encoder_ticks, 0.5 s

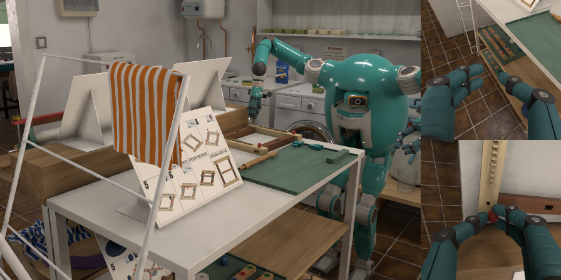R joints 81 124 -73 134 98 -60 22, 343 -414 84, 15 2 -99, 97 17 15, 5, tips 0 -12 145, 12 10 146, -12 10 146. L joints 85 100 -75 97 -55 23 -120, 622 396 153, 71 -38 -59, -48 -88 -1, 20, tips 0 19 145, 12 -18 146, -12 -18 146. Torso joints 420. Base. Camera 2057 804 577, -72 -64 -29, -66 75 0
2973,3454,1220,3569,3168,1369,2304,5,0,-12,145,12,10,146,-12,10,146,3019,3189,1194,3149,1426,2315,688,20,0,19,145,12,-18,146,-12,-18,146,420,0,0,2048

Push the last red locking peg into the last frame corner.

2970,3443,1225,3565,3168,1357,2310,0,0,-7,143,12,5,145,-12,7,145,3019,3188,1193,3149,1425,2315,689,20,0,19,145,12,-18,146,-12,-18,146,420,0,0,2048
